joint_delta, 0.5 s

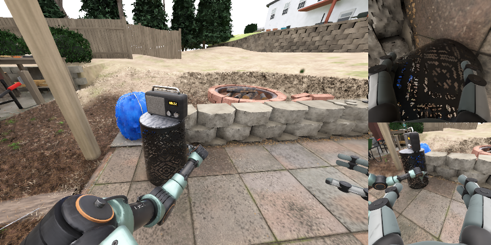R joints 40 20 101 90 -86 53, 575 -118 529, 27 94 -21, 96 -27 0, 113, tips 0 -65 146, 12 64 147, -12 65 147. L joints 32 11 67 -27 -74 44, 662 468 167, 36 60 -71, -55 -48 -68, 126, tips 0 75 145, 12 -73 147, -12 -75 146. Torso joints 15. Head 40 28. Camera 123 58 804, 67 57 -47, 64 -77 0

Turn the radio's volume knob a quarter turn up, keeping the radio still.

R500500500500500500501t500500500i500500500m500500500 L451548563546480519500t500500500i500499500m500504502
